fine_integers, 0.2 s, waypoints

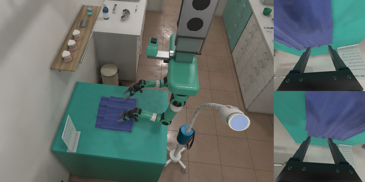R 427 -125 941, 67 12 -74, -18 98 0, 61. L 433 117 941, 66 -13 -74, 20 98 0, 61. Base. Camera 205 1013 2534, 5 -61 -79, -99 -11 2
42675,-12490,94086,-2164,23904,831,6100,43345,11722,94132,2387,23966,-876,6100,0,0,0

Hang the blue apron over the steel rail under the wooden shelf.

42677,-12490,91535,-2164,23906,830,6100,43347,11723,91537,2385,23968,-880,6100,1,26,0
